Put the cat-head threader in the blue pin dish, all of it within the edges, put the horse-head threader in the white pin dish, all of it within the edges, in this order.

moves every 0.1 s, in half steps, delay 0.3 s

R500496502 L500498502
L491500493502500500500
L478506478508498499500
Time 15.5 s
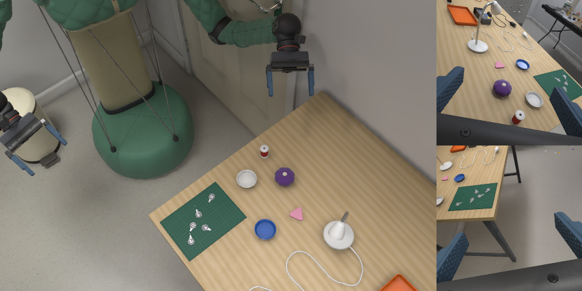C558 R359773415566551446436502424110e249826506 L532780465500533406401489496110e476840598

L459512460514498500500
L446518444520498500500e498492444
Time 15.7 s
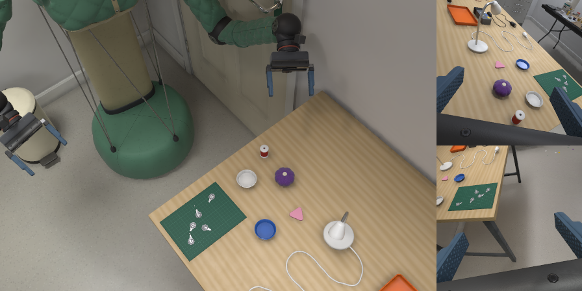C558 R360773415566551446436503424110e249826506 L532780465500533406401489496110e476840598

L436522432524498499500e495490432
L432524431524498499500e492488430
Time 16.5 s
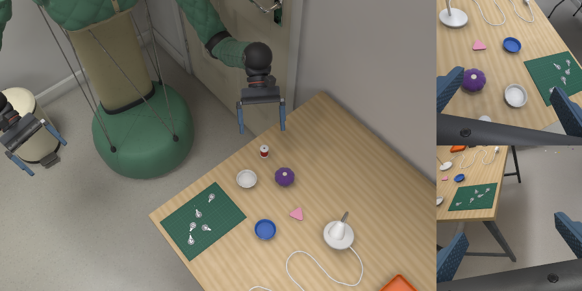C558 R359773415566551446435503424110e249826506 L507790437503560420401492490110e474836576

L439532434524496499500e581434453
R502496504 L437532434524498499500e576424441
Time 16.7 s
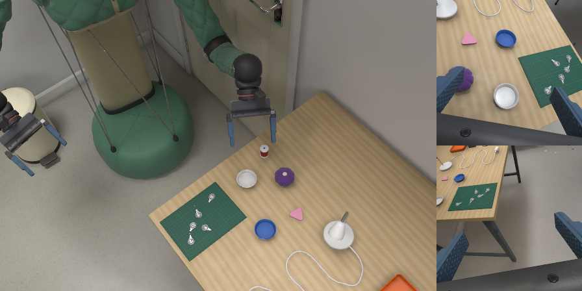C558 R359773415566551446435503424110e249826506 L498794427504569428401493488110e476832566

R500498504 L435534435524498499500e565420433
L434538433524498499500e546420421
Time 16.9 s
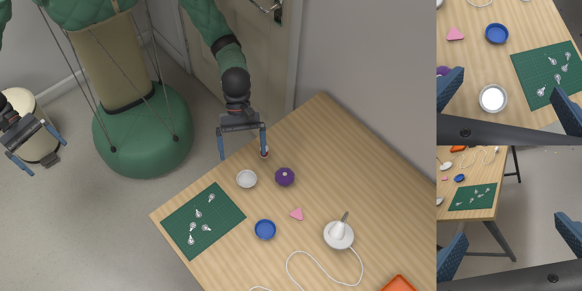C558 R359773415566551446435503424110e249826506 L492797421505574433401495487110e481829564

L439540438524498501500e523426419
L443540442522498502500e499440418
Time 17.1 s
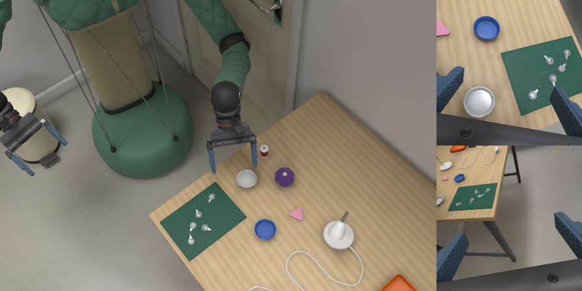C558 R360773415566551446435503424110e249826506 L485801413506580440401496485110e489821558

L455534453518500502500e488454431
L467526469514500500500e494460448
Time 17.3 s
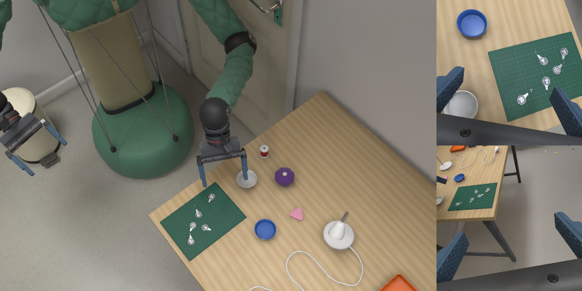C558 R359774415566551446435503424110e249826506 L479806406507585448401498483110e495812550

L482512484e501470468
L494504497502500502500e498486484
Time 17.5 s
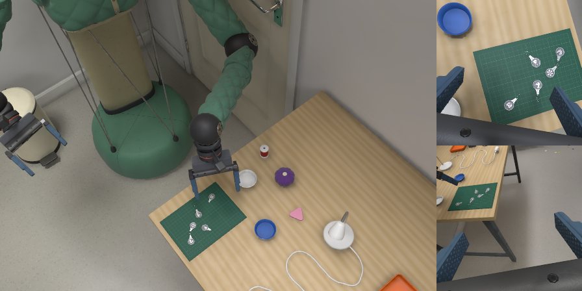C558 R359774415566551446435503424110e249826506 L473811399507589456402500482110e495806542

R502496504 Le497494490
L500496502
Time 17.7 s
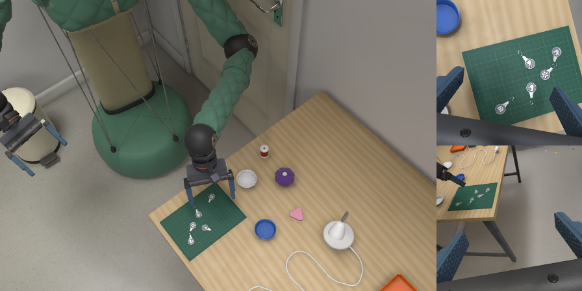C558 R359773415566551446436503424110e249826506 L470814396508591460402501482110e495801536

hold
hold
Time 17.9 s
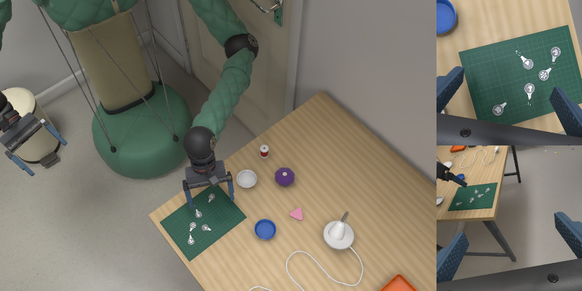C558 R359773415566551446435503424110e249826506 L470814396507591460402500482110e496800535

L500496504
R500496504 L503494506
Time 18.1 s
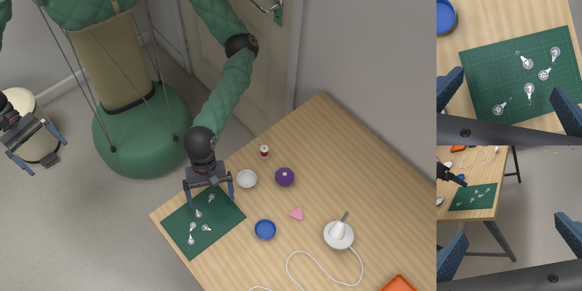C558 R360773415566551446435503424110e249826506 L469814396507591460402500482110e496800535

L503494506
L500494504
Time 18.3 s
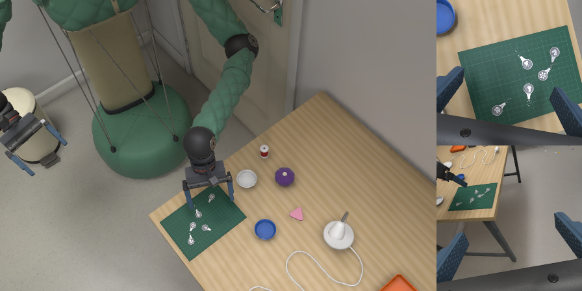C558 R359773415566551446435503424110e249826506 L469814396507591460402500482110e496800535

hold
hold
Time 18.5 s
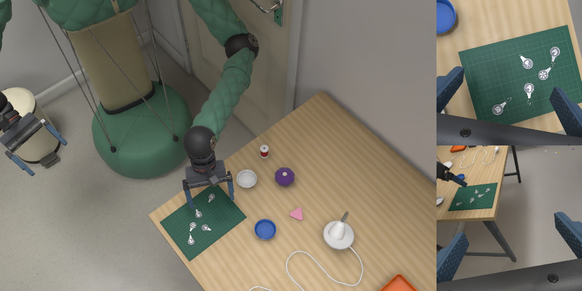C558 R359773415566551446436503424110e249826506 L470814396507591460402500482110e496800535

L498508516510510499460
L496522533520522498460
L496532541528530497460
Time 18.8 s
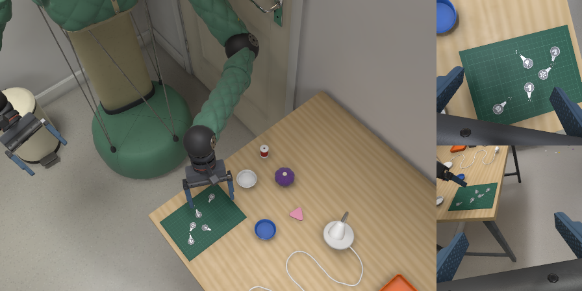C558 R359773415566551446436503424110e249826506 L469814396507591460402500482110e496800535

L495540543532534499460
L494542539532536499460
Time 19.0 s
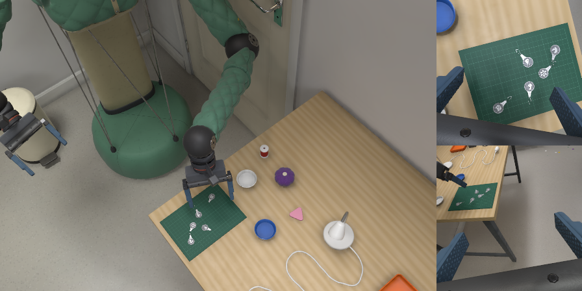C558 R359773415566551446436503424110e249826506 L469815397506593463401501485110e496799535

L494546537532536499468
L497542526528530499500
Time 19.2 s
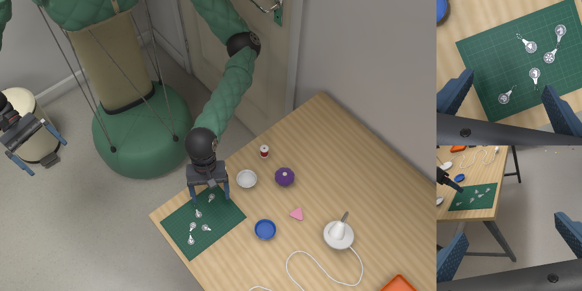C558 R359773415566551446435503424110e249826506 L468820402503597474400503500065e498797535

L500534518524524499500e481492474
L499516510e482496480
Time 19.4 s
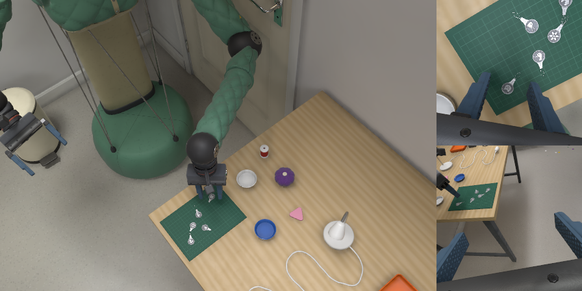C558 R359773415566551446435503424110e249826506 L468824405501599483401503511037e499796534

L498504504504504500500
hold
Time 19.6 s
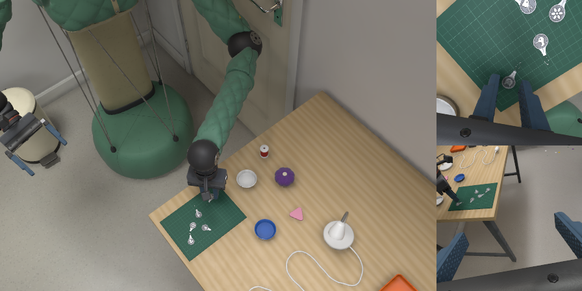C558 R359773415566551446435503424110e249826506 L467829408500600494403501522025e498795533

L502496502
hold
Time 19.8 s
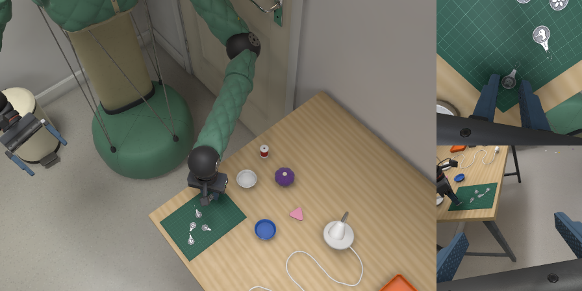C558 R359773415566551446436503424110e249826506 L467831409500600500404500528025e497795531

hold
L500504502
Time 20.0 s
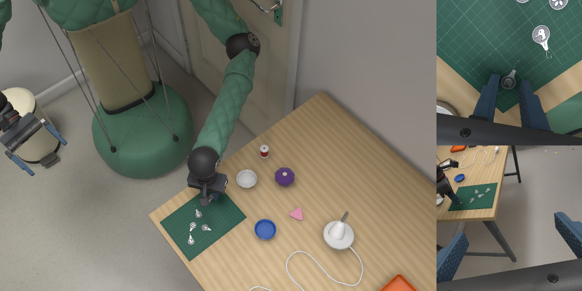C558 R359773415566551446436503424110e249826506 L467831409500600500404500528025e497794531

L500512502
L500514504500502500500
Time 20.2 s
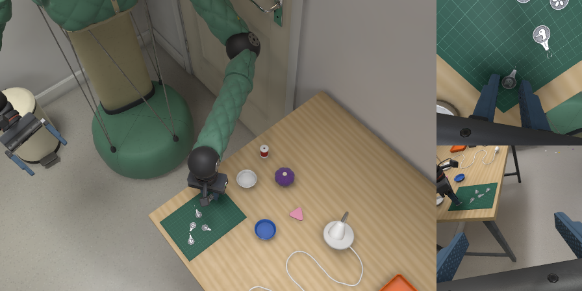C558 R359773415566551446435503424110e249826506 L467831409500600500404500528025e497794531

L500510504
L500508504
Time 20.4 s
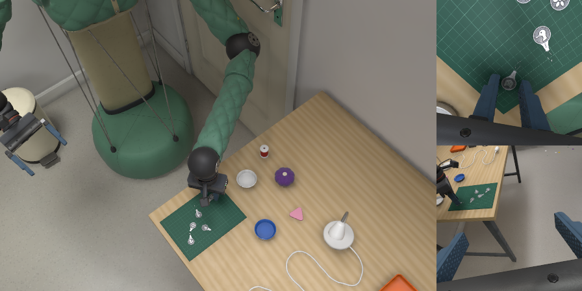C558 R359773415566551446435503424110e249826506 L467832409500600500404500528025e497794531

L500506502
hold
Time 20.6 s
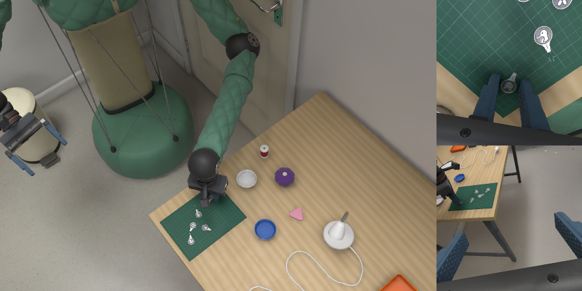C558 R359773415566551446436503424110e249826506 L467834409500600500404500529025e497795531

hold
hold
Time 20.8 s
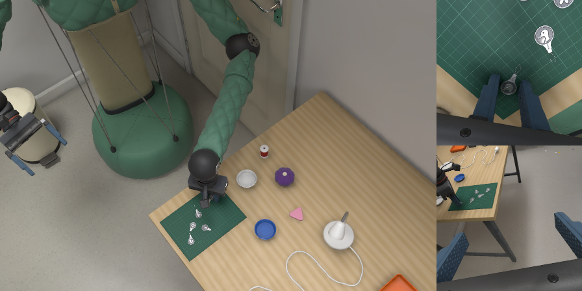C558 R359773415566551446436503424110e249826506 L467835409500600500404500529025e497795532

L500502502500500500497
L500502502500500500496
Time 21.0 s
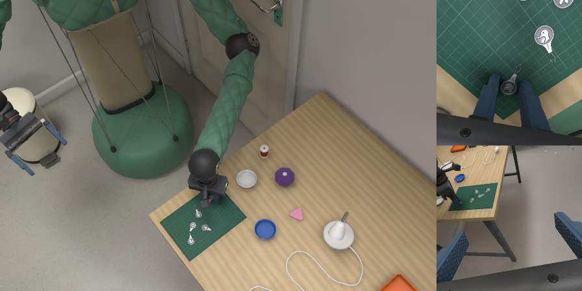C558 R359773415566551446436503424110e249826506 L467835409500600500404500529025e497795532

hold
hold
L500502502500500500497
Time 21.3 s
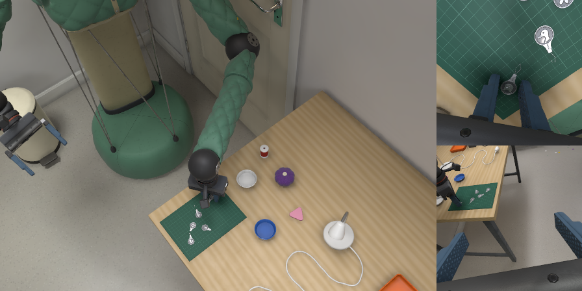C558 R359773415566551446436503424110e249826506 L467835409500600500404500529025e497795531

hold
hold
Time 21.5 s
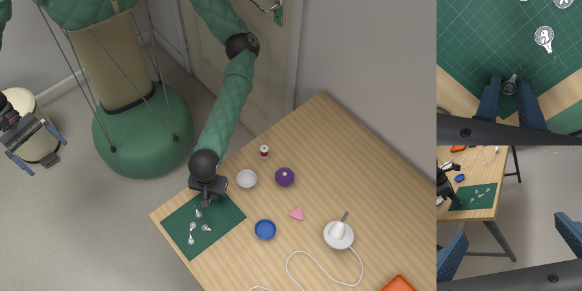C558 R359773415566551446436503424110e249826506 L467835409500600500404500529021e497795531

hold
hold
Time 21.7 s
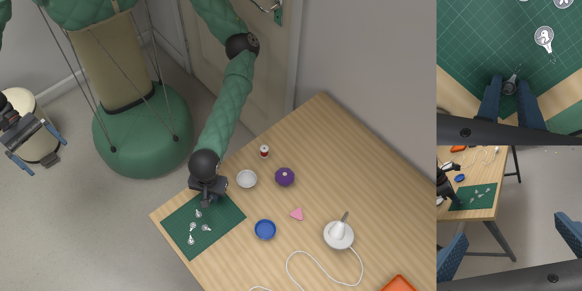C558 R359773415566551446435503424110e249826506 L467835409500600500404500529019e497795531

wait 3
L502482502
L504462500496498498500
L513450495481498496500
R500496504 L523450489467498494500
L536456480461496492500e524508532
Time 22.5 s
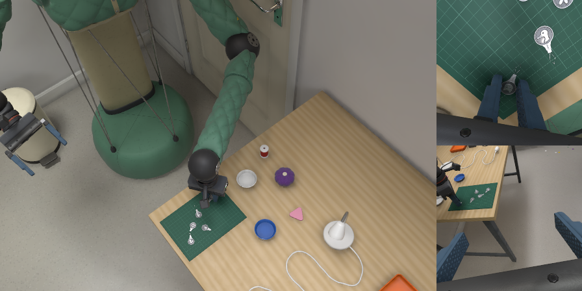C558 R359773415566551446435503424110e249826506 L467834409500600500404500529019e497795531

L547462471459496490500
L562474459465494492500
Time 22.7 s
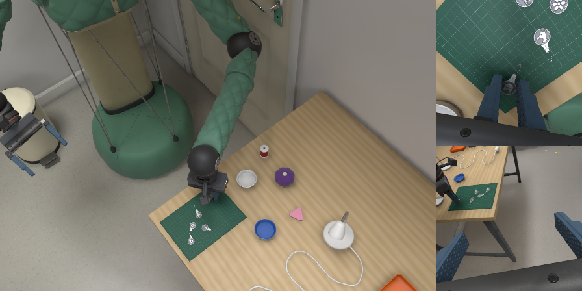C558 R359773415567551446436503424110e249826506 L469828408502600491404505528019e501794535

L577480447473494493500
L586490442485494496500
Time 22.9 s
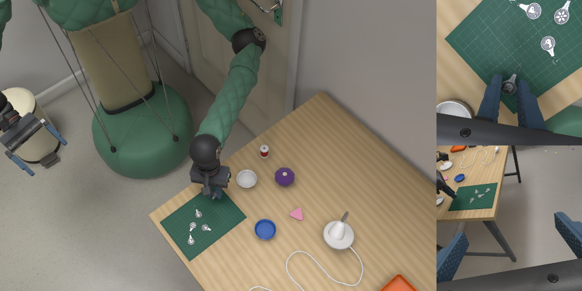C558 R359773415566551446436503424110e249826506 L473823405506597477404512525019e504795539

L588498442496492498500
L583504445512492503500e473458433
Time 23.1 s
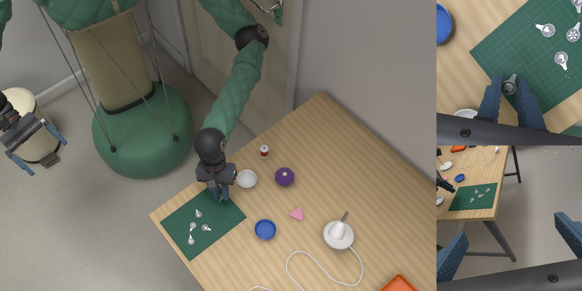C558 R359773415566551446435503424110e249826506 L481821400510593465404518521019e506793539

L571510452527494509500
L554514462536496512500
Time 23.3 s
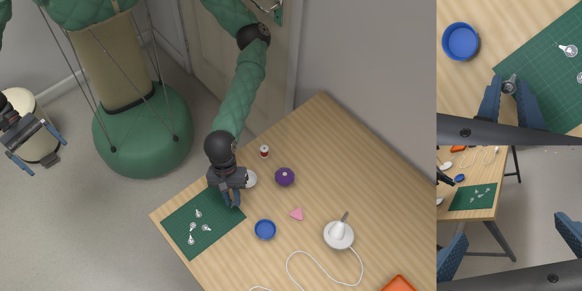C558 R359773415566551446435503424110e249826506 L488821395512592462404520519019e506792538

L543518473538496512500
L529522485536496512500
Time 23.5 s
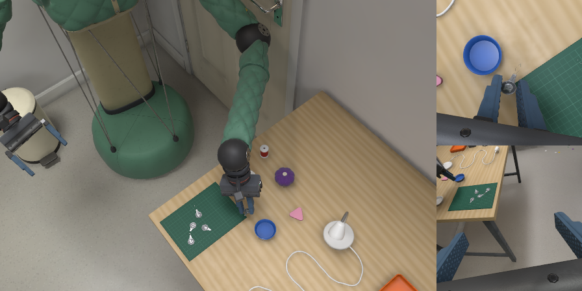C558 R360773415566551446435503424110e249826506 L499822387511594469403517517019e503784528

L517524494529498511500
L508514499517498506500
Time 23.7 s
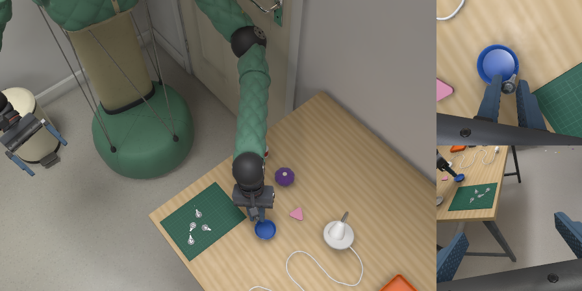C558 R360773415566551446435503424110e249826506 L504824384508597479402511517019e500780523

L502502504
hold
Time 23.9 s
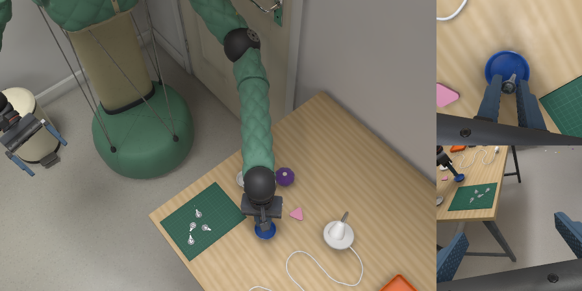C558 R359774415566551446435503424110e249826506 L507826382503600492401504517019e495773513

R502496504
L498498504
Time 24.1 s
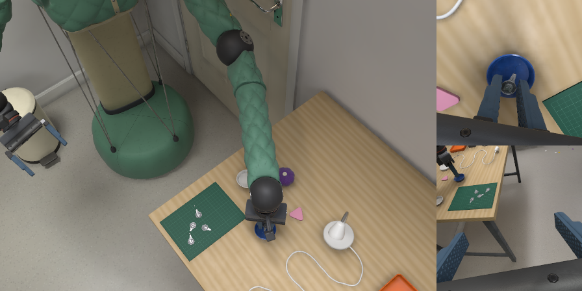C558 R359774415566551446435503424110e249826506 L508829381500600500401500516019e490769508

L496506504502500500500
L497514506502502500500
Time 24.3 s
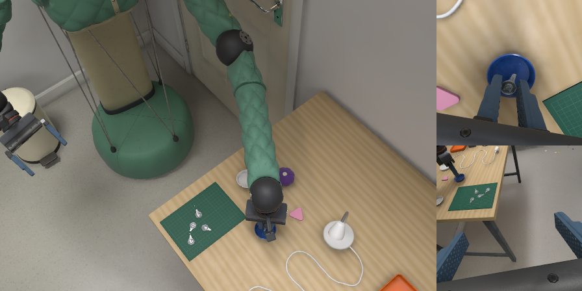C558 R359773415566551446435503424110e249826506 L508829382500600500401500516019e491769508

L496516504
R500496504 L501516506
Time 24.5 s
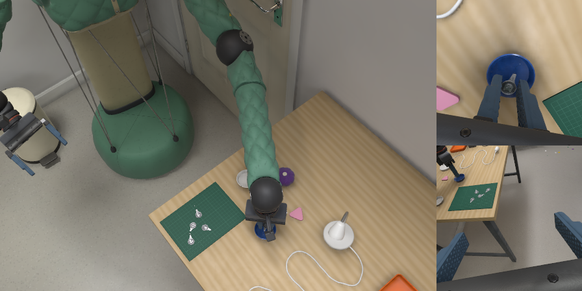C558 R360773415566551446435503424110e249826506 L508829381500600499401500516019e490769508

L500510504
L500506504
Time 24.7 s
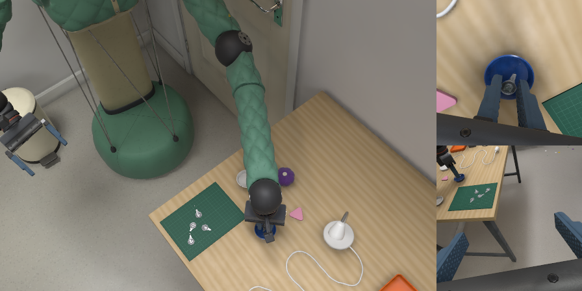C558 R360773415566551446435503424110e249826506 L508831382500600501401500517019e490769507

hold
L500498504
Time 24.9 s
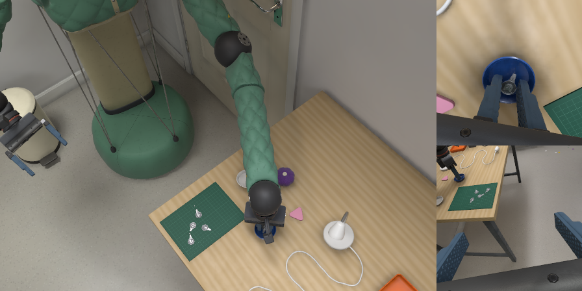C558 R360773415566551446436503424110e249826506 L508833382500600501401500517019e489770508

hold
hold
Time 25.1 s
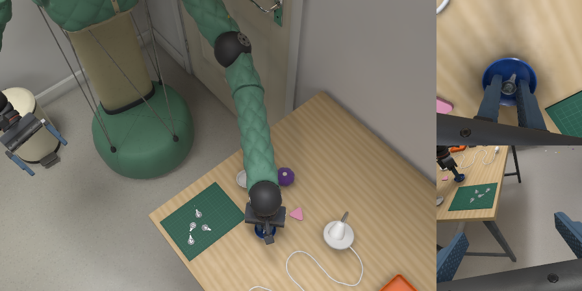C558 R360773415566551446436503424110e249826506 L508834382500600501401500517019e489770507

L500496504500500500503
hold
hold
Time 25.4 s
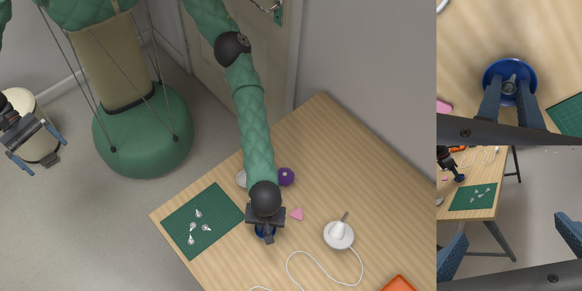C558 R359773415566551446436503424110e249826506 L508834382500600501401500517019e489770507

hold
hold
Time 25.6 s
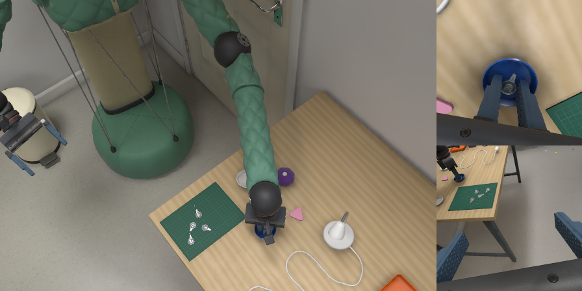C558 R359773415566551446436503424110e249826506 L508834382500600501401500517020e489770507

hold
L498478504498500500500
L494460505496498498503
L486454502483498494500
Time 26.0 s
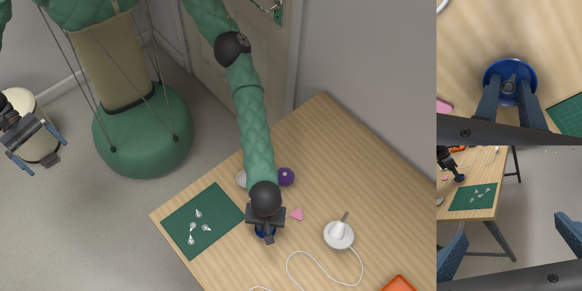C558 R359773415566551446436503424110e249826506 L508834382500600501401500517022e489770507

L474458501471498491500e527542541
L462464500465496490500
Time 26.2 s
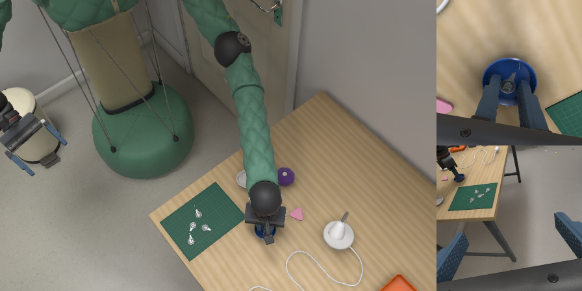C558 R359773415566551446436503424110e249826506 L508833382500600500401500517022e489770508

L447470496463496490500
L429478494463496494500
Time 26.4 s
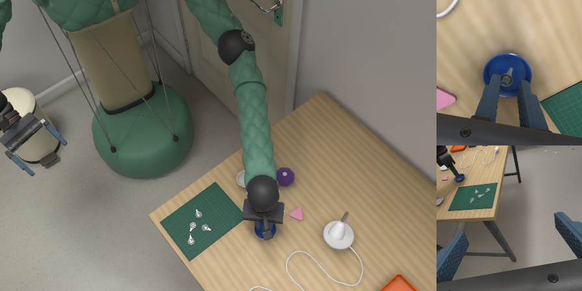C558 R359773415567551446436503424110e249826506 L506828382503600495401504516024e493772511

L415484493466496498500
L405490492478496500500e468540503
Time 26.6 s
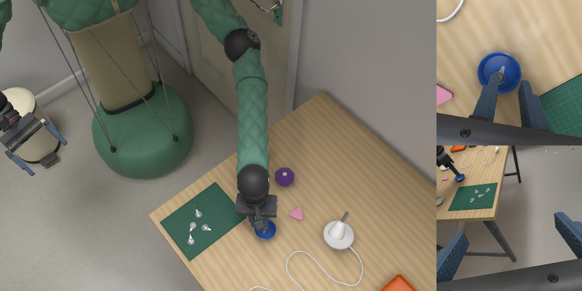C558 R359773415566551446436503424110e248826506 L502824381507598482401510514025e497778518

L404494490490496505500
L400500489499496508500
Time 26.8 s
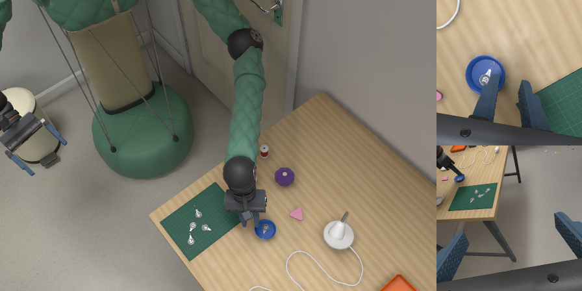C558 R359773415567551446436503424110e248826506 L493821380511593466402515510025e499786525

R500496502 L405506492507496509500
L413514493519496510500
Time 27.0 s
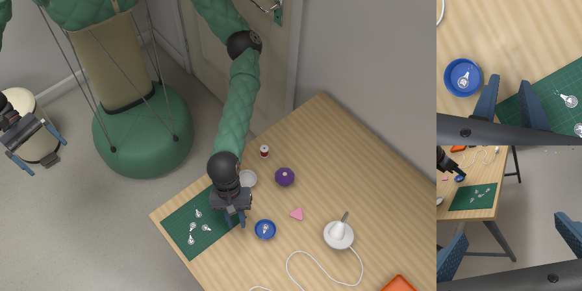C558 R359773415566551446436503424110e249826506 L482821379511591460401515507025e495789524

L423520494531496511500
L435522495537496510500
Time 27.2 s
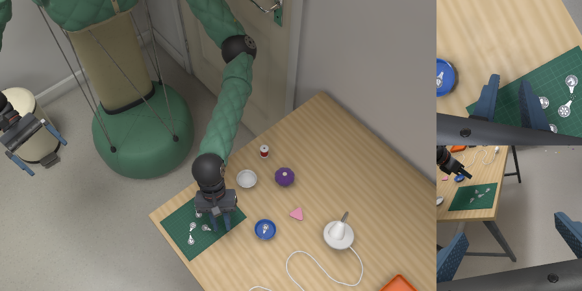C558 R360773415567551446436503424110e249826506 L474821377510591460401513506025e492790523

L451526497537496508500
L466528500533498506500e421460436
